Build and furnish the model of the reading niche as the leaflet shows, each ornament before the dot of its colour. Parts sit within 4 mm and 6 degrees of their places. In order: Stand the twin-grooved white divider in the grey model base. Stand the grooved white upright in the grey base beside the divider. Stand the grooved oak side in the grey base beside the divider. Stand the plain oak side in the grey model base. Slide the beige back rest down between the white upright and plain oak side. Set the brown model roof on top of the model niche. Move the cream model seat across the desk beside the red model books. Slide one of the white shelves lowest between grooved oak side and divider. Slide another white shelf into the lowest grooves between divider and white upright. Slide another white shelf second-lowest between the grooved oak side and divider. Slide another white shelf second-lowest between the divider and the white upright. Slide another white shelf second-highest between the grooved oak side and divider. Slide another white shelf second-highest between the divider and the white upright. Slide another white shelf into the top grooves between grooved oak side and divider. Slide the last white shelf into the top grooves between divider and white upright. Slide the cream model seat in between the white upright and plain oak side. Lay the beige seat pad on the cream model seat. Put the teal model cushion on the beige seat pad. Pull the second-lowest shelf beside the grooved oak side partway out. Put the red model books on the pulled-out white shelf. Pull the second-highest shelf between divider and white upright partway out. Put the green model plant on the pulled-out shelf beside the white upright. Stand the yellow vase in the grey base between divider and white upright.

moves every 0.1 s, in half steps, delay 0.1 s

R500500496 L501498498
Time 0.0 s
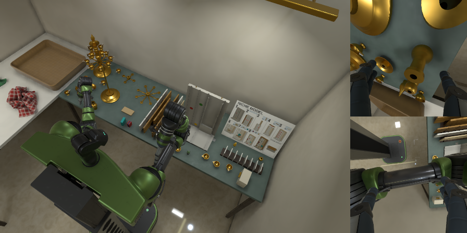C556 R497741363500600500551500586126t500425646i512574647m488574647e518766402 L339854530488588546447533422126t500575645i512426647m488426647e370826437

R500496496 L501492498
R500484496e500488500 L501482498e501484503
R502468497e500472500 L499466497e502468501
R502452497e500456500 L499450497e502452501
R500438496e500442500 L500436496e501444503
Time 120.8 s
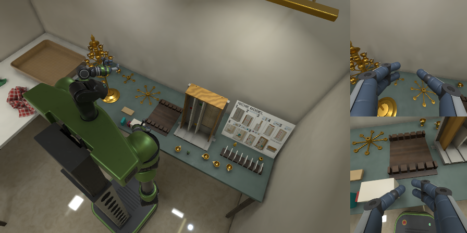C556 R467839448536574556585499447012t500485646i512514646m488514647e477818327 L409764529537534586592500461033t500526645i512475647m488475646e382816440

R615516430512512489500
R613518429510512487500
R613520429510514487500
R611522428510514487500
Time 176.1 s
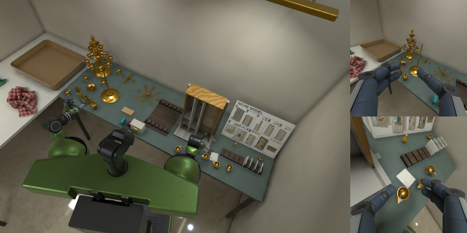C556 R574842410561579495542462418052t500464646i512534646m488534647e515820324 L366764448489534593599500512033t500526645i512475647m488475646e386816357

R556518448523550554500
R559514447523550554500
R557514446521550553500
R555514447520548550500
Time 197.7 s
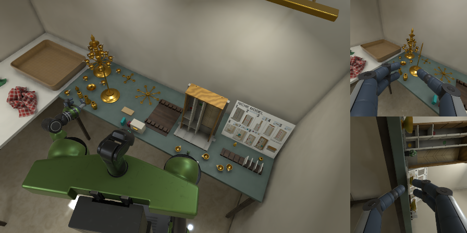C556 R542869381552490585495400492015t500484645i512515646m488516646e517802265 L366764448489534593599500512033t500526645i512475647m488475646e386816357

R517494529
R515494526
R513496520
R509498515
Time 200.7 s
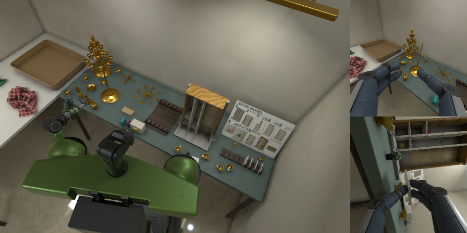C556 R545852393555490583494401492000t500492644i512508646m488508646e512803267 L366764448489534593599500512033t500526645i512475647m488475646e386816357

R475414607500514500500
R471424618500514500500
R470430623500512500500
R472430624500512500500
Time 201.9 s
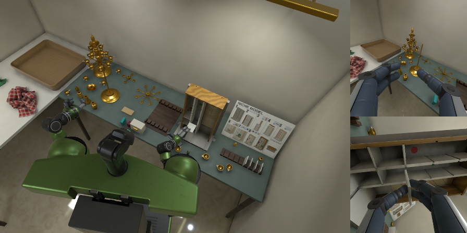C556 R537824441568490572493400493000t500492644i512508646m488508646e514819315 L366764448489534593599500512033t500526645i512475647m488475646e386816357

hold
hold
hold
hold
R506500506504500498500
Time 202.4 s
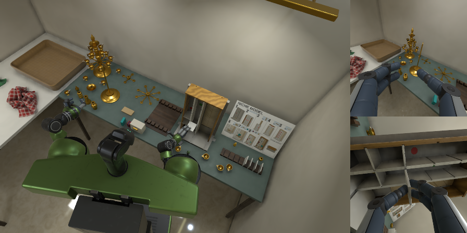C556 R538824442568490572493400493000t500492644i512508646m488508646e514820316 L366764448489534593599500512033t500526645i512475647m488475646e386816357

R510502511508500495500
R510502514
R510502511
R508498510
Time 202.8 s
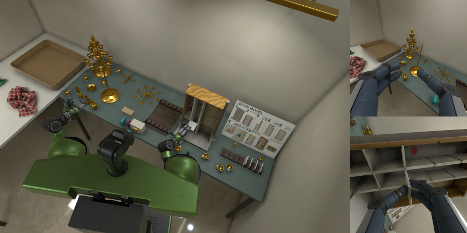C556 R539824444568487572491401490000t500492644i512508646m488508646e514820317 L366764448489534593599500512033t500526645i512475647m488475646e386816357

R507498507
R504498505
R503500502t500519490i500482491
hold
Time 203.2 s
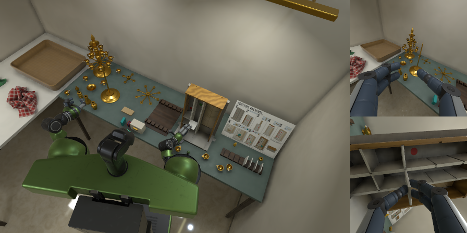C556 R540824446568487572491401490000t500492644i512508646m488508646e514820318 L366764448489534593599500512033t500526645i512475647m488475646e386816357

hold
hold
R508498510
R514498523
R519498533500502500500
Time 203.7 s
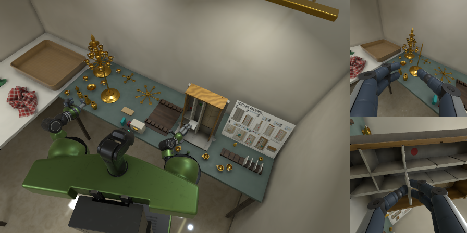C556 R540824446568487572491401490000t500492644i512508646m488508646e513820319 L366764448489534593599500512033t500526645i512475647m488475646e386816357

R521500534
R516500527
R513500517
hold
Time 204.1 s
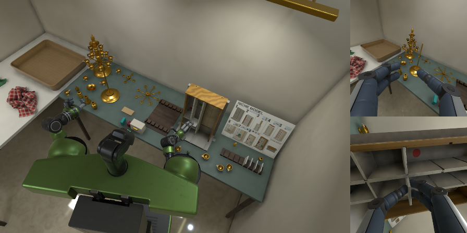C556 R543825452569487571491401490000t500492644i512508646m488508646e513820324 L366764448489535593599500512033t500526645i512475647m488475646e386816357

R505498503
hold
hold
hold
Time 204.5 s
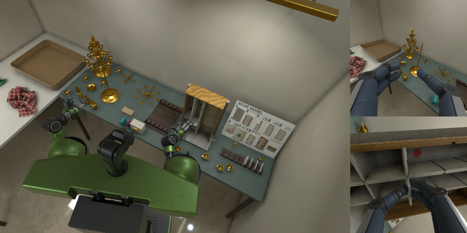C556 R544825453569487572491401490000t500492644i512508646m488508646e513819325 L366764448489534593599500512033t500526645i512475647m488475646e386816357

hold
Rt500510496i500491496m500491497
R499500494t500501500i500499500m500499500
Rt500499500i500501500m500501500
R499500494t500498500i500503500m500503500
R499498494t500497499i500503499m500504499
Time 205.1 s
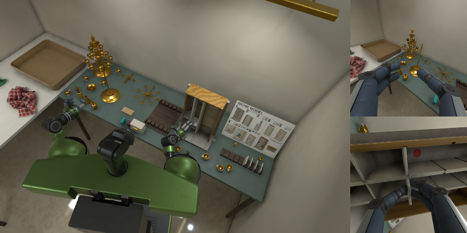C556 R544825453569487572491401490003t500490645i512510647m488510646e513819325 L366764448489534593599500512033t500526645i512475647m488475646e386816357

R498498492
R489498479i500502500m500501500
R486502465t500498501i500502501m500501501
R495512459t500498501i500502501m500501501
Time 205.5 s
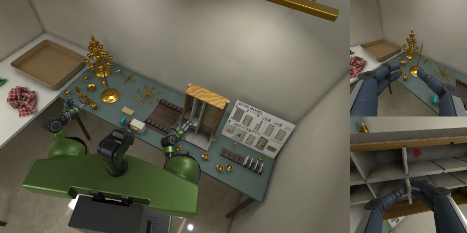C556 R543825452569487572491401490007t500488644i512512646m488513646e513820324 L366764448489534593599500512033t500526645i512475647m488475646e386816357

R511522464t500497501
R522520488m500501500
R528512513i500501500
R526504530
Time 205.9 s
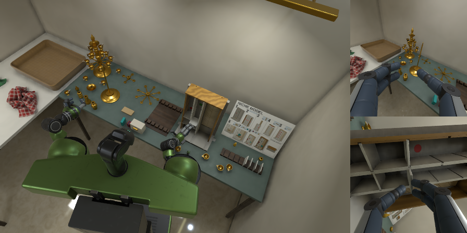C556 R543827446569487572491401490011t500485645i512514647m488513646e513820319 L366764448489534593599500512033t500526645i512475647m488475646e386816357

R523502535
R518500528
R513500517
hold
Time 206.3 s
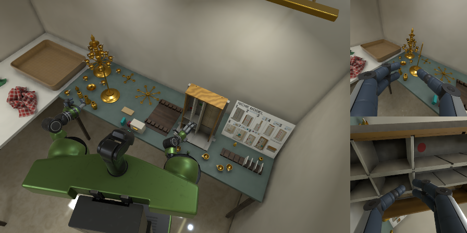C556 R547828452569487571491401490013t500485645i512516647m488514646e513819324 L366764448489535593599500512033t500526645i512475647m488475646e386816357

R503498502i500498499
hold
Ri500497499
hold
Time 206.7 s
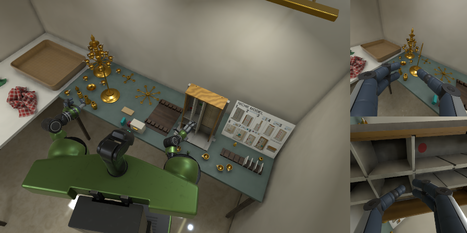C556 R548828453569487572491401490013t500485645i512515646m488514646e513819325 L366764448489534593599500512033t500526645i512475647m488475646e386816357

hold
R493500484
R489502465501500503500i500497500
R507508440506500513500
R535514425509500527500i500500501
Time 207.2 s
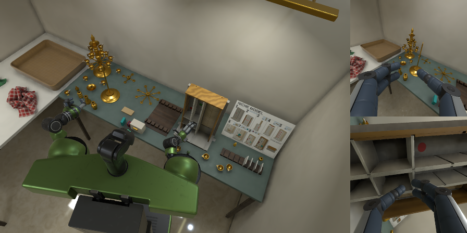C556 R547828449569488571493401489012t500485645i512513646m488514646e513820321 L366764449489535593599500512033t500526645i512475647m488475646e386816357

R572520422514500542500i500501500
R598524427519500549500
R612526431523500554500i500501500
R616528431523500554500
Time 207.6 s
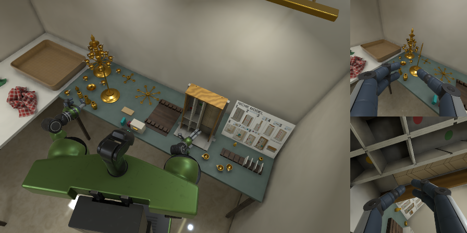C556 R558832438570498571515403483012t500484645i512514646m488514646e513819311 L366764448489534593599500512033t500526645i512475647m488475646e386816357

R614526427524500555500
R612526424524500555500
R609528420526500556500
R608528419527500555500
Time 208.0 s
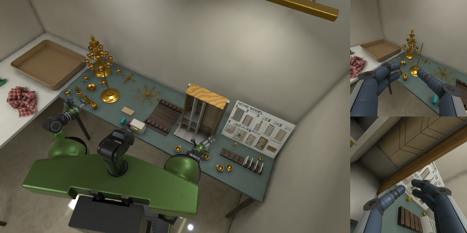C556 R579838425568513572547417470012t500484645i512514647m488514646e505818306 L366764448489534593599500512033t500526645i512475647m488475646e386816357

R609530420530500554500
R610530422531500552500
R612530424532500551500
R612532424532500551500
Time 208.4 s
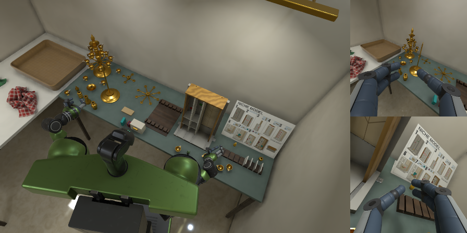C556 R597844412563521575570441459012t500484645i512514647m488514646e504819314 L366764448489534593599500512033t500526645i512475647m488475646e386816357

R613532422531500552500
R611530421529498551500
R610528415529498551500
R605528412530498550500
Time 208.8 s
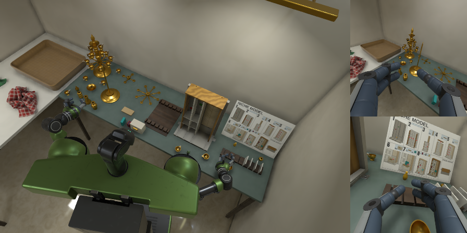C556 R615850400555526580583472452012t500484645i512514647m488514646e518819321 L366764448489534593599500512033t500526645i512475647m488475646e386816357

R604528409530500550500
R600528416529500549500
R588526449522500540500
R574524487515500528500
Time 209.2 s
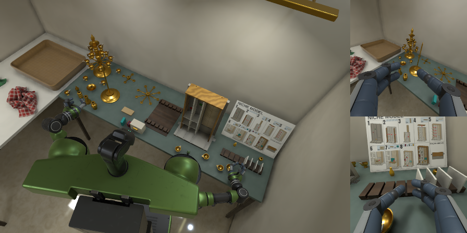C556 R632855387547526584587503451012t500484645i512514647m488514646e539816323 L366764448489534593599500512033t500526645i512475647m488475646e386816357

R552520518
R536514532503500507500
R520508529
R510504518
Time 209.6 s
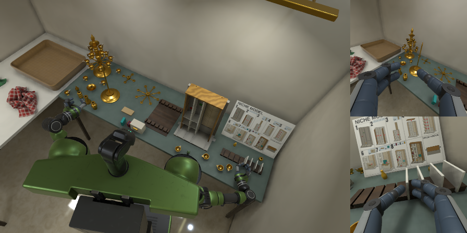C556 R639858391545526585586511451012t500484645i512514647m488514646e550812325 L367764448489534593599501512033t500526645i512475647m488475646e386816357

hold
R501500503
hold
hold
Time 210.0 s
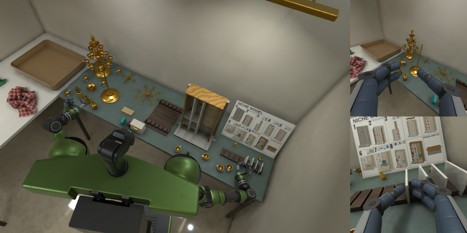C556 R640858392545526585586511451012t500484645i512514647m488514646e551811325 L366764448489534593599500512033t500526645i512475647m488475646e386816357

R500500500
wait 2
Ri500501500
Rt500505500i500495500m500495500
hold
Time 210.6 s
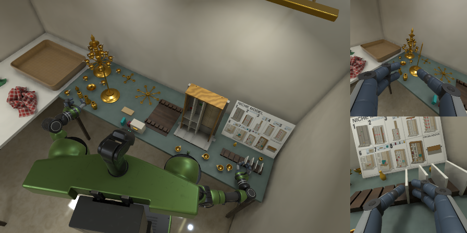C556 R640858392545526585586511451012t500485645i512514647m488514646e551811325 L366764448489534593599500512033t500526645i512475647m488475646e386816357

Ri500495500
Rt500499500i500495500m500495500
Ri500495500m500495500
Ri500495500m500495500
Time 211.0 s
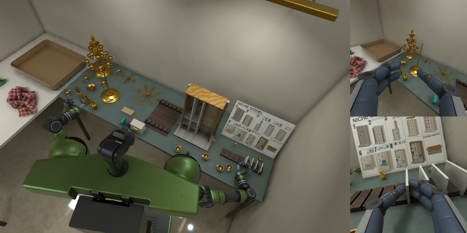C556 R640858392545526585586511451004t500487646i512508647m488509647e551811325 L366764448489534593599500512033t500526645i512475647m488475646e386816357

R498488496t500506498i500497498m500498498
R495468490t500515494i500492496m500493496
R479446489496500495500t500523488i500487492m500487492
R456430491491500487500t500522488i500484491m500485492
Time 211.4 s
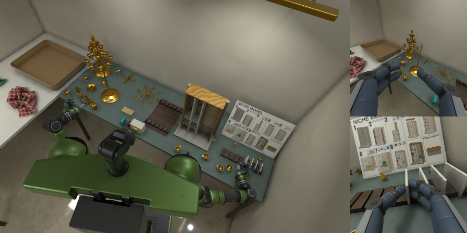C556 R639854391545527585586510451000t500490645i512506646m488506646e548813324 L367764448489534593599501512033t500526645i512475647m488475646e386816357

R426428508481498478500i500483491m500484492
R400434532474498470500t500520490
R384442550468498464500
R377446557466498460500
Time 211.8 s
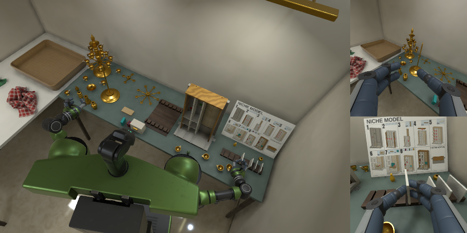C556 R625844395549531582587491451000t500490644i512506646m488506646e529818323 L366764448489534593599501512033t500526645i512475647m488475646e386816357

R375444556462498459500
R374442551462498459500
R374438546462498459500
R373434541463496461500
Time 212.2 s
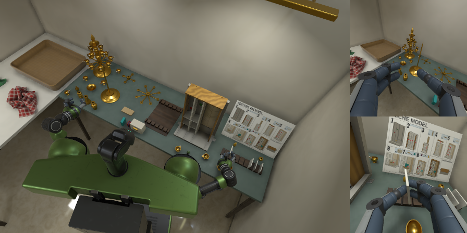C556 R607837403555536575583465456000t500490644i512506646m488506646e515820320 L366764448489534593599500512033t500526645i512475647m488475646e386816357

R374434539464496459500
R374436539468496457500
R373440541472494454500
R374444544476494452500
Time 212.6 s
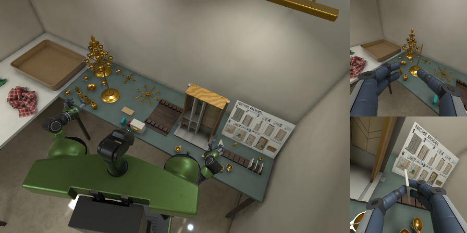C556 R586826410563537569572438468000t500490644i512506646m488506646e503819312 L366764448489534593599500512033t500526645i512475647m488475646e386816357

R373450548480492450500
R374454554482492449500
R374458558485490448500
R376460562488492448500
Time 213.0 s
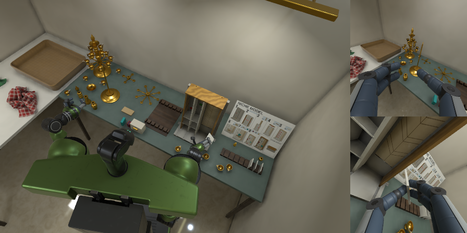C556 R563817419570525567549415480000t500490644i512506646m488506646e507818301 L366764448489534593599500512033t500526645i512475647m488475646e386816357

R377460565491492447500
R378458567491492447500
R378458570491492450500
R380458571491494450500
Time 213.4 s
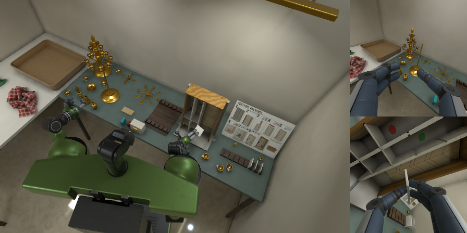C556 R546812429572510569526404487000t500490644i512506646m488506646e513819306 L366764448489535593599500512033t500526645i512475647m488475646e386816357

R389460572492494453500
R401462572492496457500
R425470567492496467500
R459478557495496478500
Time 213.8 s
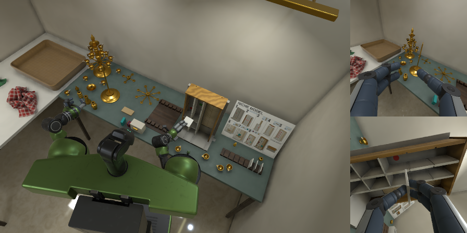C556 R526804443570493571498400492000t500490644i512506646m488506646e512819324 L366764448489535593599500512033t500526645i512475647m488475646e386816357

R487488544
R502494527499498494500
R506498513
hold
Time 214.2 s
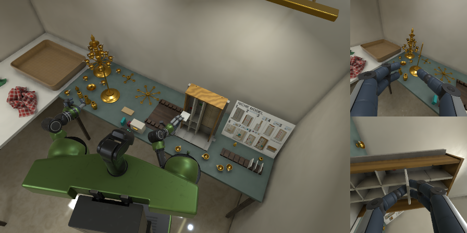C556 R524803449569490572492400494000t500490644i512506646m488506646e510819330 L366764448489534593599500512033t500526645i512475647m488475646e386816357

hold
R503500499
hold
hold
R501498498
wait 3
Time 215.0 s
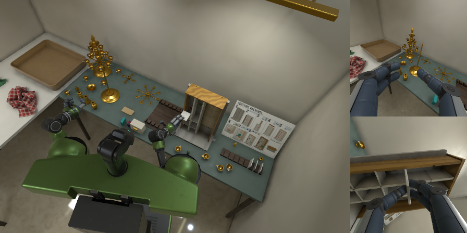C556 R524803449569490572492400494000t500490644i512506646m488506646e510819330 L366764448489534593599500512033t500526645i512475647m488475646e386816357

R502498497
Rt500519491i500482491m500483492
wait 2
R506500501502500501500
R511500505502498501500
R514500508
